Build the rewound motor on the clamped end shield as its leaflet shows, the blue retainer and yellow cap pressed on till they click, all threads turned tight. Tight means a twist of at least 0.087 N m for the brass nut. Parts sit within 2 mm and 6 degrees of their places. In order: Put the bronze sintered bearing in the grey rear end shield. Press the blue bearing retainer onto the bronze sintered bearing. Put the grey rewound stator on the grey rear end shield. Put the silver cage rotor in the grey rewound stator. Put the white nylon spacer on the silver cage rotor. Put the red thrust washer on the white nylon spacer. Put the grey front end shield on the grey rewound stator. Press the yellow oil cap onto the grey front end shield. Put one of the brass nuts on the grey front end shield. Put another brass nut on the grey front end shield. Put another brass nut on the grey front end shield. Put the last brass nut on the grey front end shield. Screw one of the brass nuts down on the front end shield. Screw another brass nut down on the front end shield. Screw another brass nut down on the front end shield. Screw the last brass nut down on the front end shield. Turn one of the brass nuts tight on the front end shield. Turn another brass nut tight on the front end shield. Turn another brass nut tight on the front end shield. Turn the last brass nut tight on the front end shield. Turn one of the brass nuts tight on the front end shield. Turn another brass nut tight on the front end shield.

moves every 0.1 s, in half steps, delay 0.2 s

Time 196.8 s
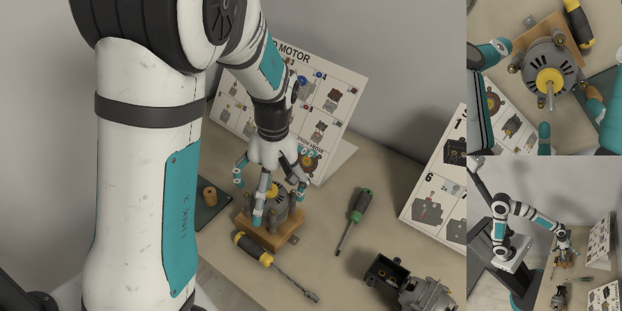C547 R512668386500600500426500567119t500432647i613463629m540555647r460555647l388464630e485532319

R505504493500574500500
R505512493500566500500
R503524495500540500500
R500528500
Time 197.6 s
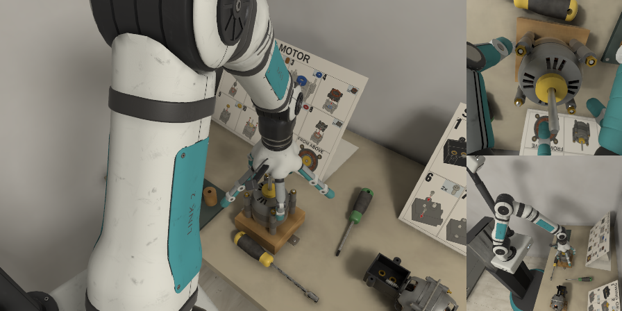C547 R514673386500600500494500600119t500432647i613463629m540555647r460555647l388464630e488535323

R477496493
R472498500t500503500
R481498492t500507500
R495498478t500509501
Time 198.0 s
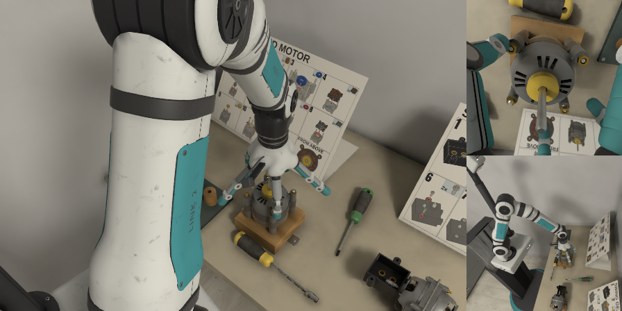C547 R511673387500600500493500600123t500426646i613463629m540555647r460555647l388464630e486535323

R519498482
R535498495
R527498514t500499500
R506498523
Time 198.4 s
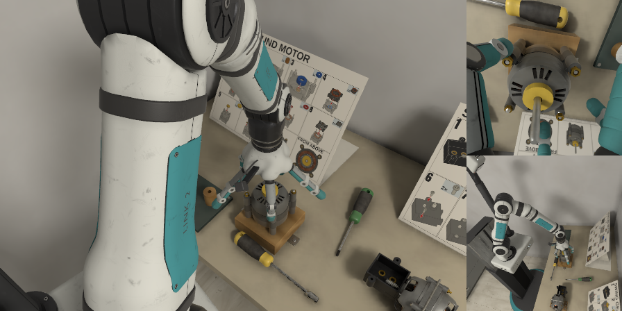C547 R510673384500600500494500600118t500434647i613463629m540555647r460555647l388464630e486534322

R490498510
R481498492t500499500
R475498492
R470498498
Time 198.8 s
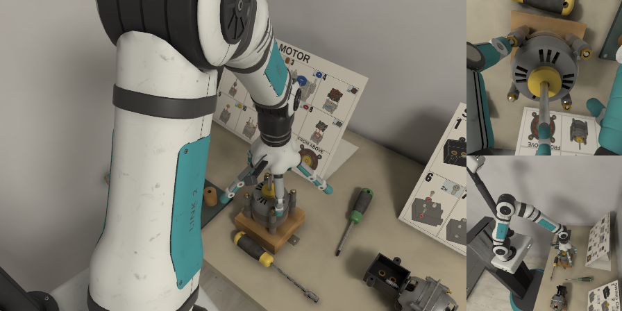C547 R513674388500600500494500600120t500432647i613463629m540555647r460555647l388464630e487535324

R478498492t500506500
R494498479t500509500
R519498482t500507500
R536498494t500503500
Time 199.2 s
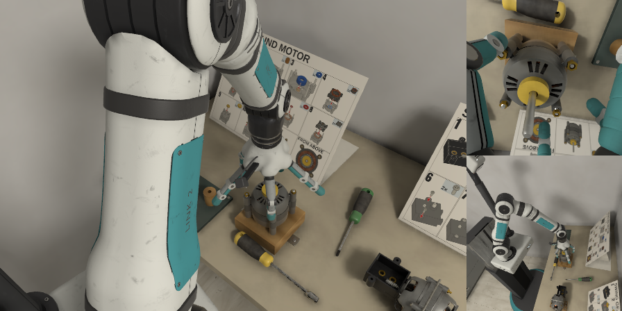C547 R508674386500600500493500600122t500428646i613463629m540555647r460555647l388464630e485534323

R527498514t500500501
R506498523t500499500
R489498509
R480498491t500499500
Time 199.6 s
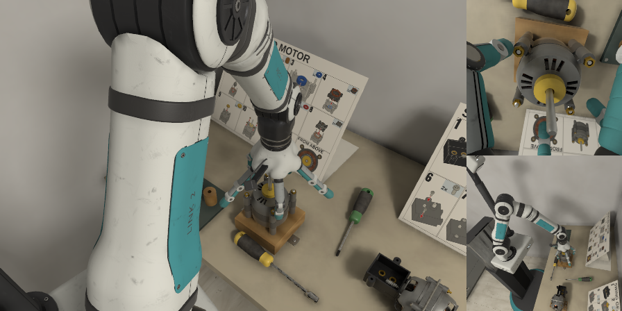C547 R513673386500600500494500600118t500434647i613463629m540555647r460555647l388464630e487535323

R475498492
R470498498
R478498492
R494498479t500508501
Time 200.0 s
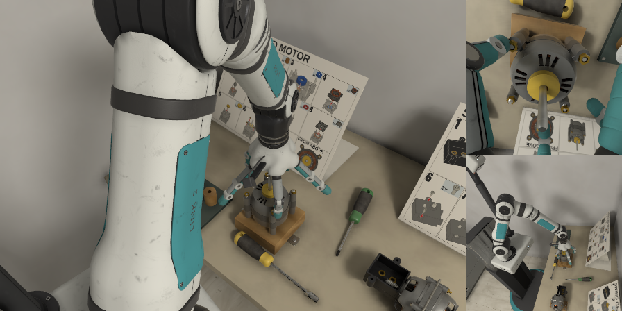C547 R511674387500600500492500600123t500427646i613463629m540555647r460555647l388464630e487535323

R519498482t500507501
R536498494t500502500
R526498513
R506498523t500499500
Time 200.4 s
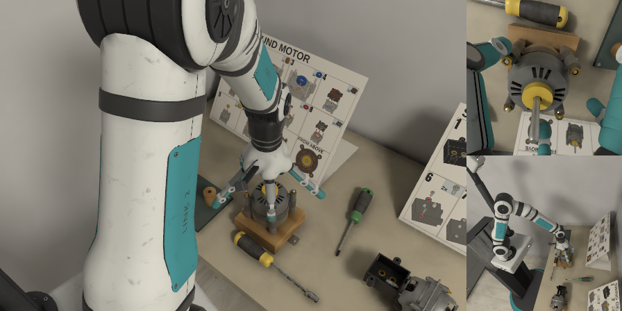C547 R510673385500600500494500600119t500433647i613463629m540555647r460555647l388464630e486534322

R490498510t500499500
R481498492
R475498492
R470500498
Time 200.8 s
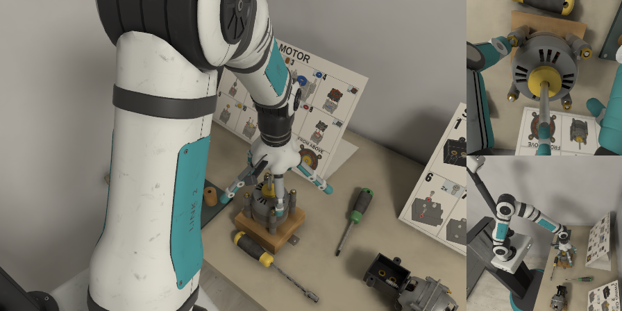C547 R513673388500600500494500600120t500432647i613463629m540555647r460555647l388464630e487535324

R477498491t500506500
R494498479t500508500
R519498482t500507500
R536498494t500502500
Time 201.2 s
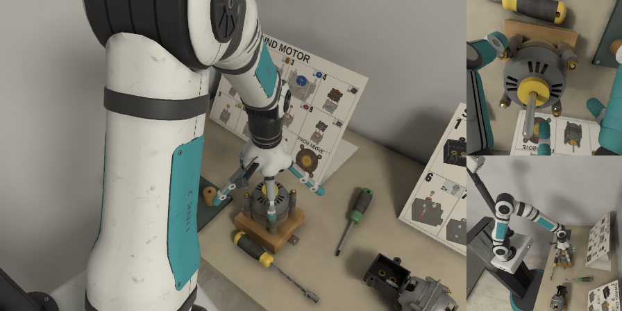C547 R508674386500600500493500600122t500428646i613463629m540555647r460555647l388464630e485534323

R527498514t500500501
R505498525t500499501
R489500509t500499500
R481498492
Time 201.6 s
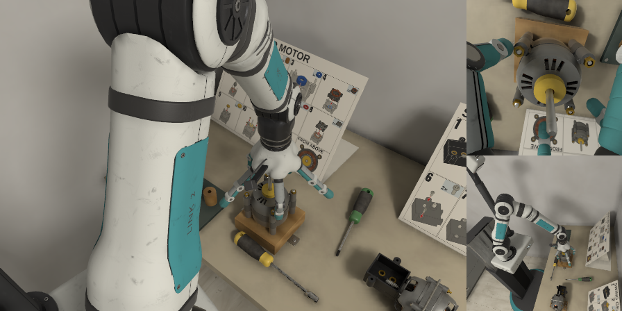C547 R513673386500600500494500600119t500433647i613463629m540555647r460555647l388464630e487535323

R475498492
R473498499
R478498492
R494498479t500509501
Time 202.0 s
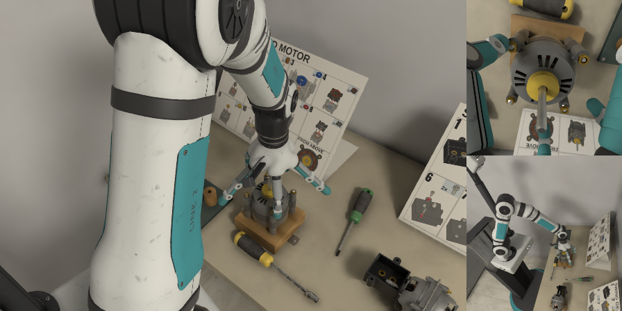C547 R511674387500600500492500600123t500427646i613463629m540555647r460555647l388464630e487535323

R519498482t500507501
R536498494t500503500
R526498513t500499500
R505498525
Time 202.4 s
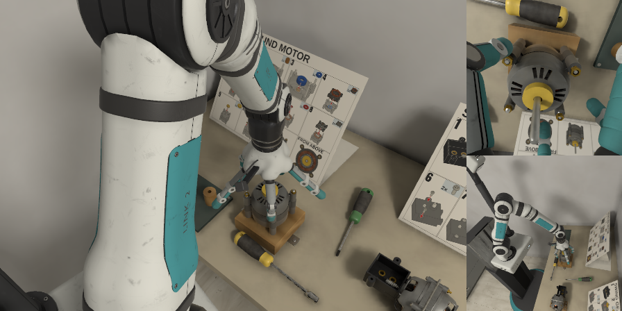C547 R510674385500600500494500600119t500433647i613463629m540555647r460555647l388464630e486534322

R489498512
R481498492
R475498492
R472498497
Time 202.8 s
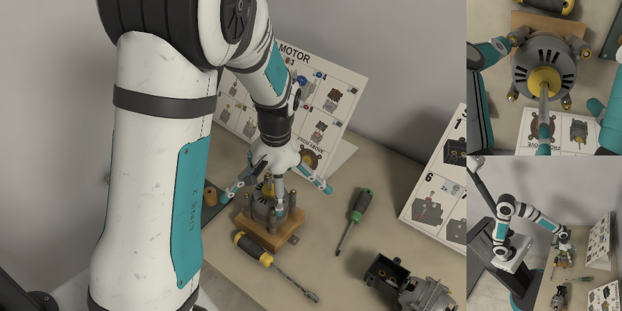C547 R513674388500600500493500600120t500431647i613463629m540555647r460555647l388464630e487535324

R480498491
R494498479t500509501
R519498482t500507500
R536498491t500503500
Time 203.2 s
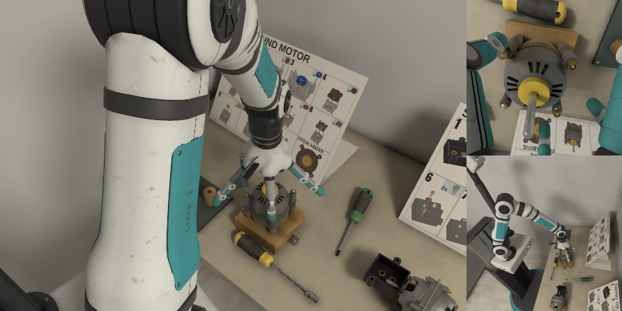C547 R508674386500600500493500600122t500428646i613463629m540555647r460555647l388464630e485534323

R527498499t500499500
hold
R500498497
Rt500499500
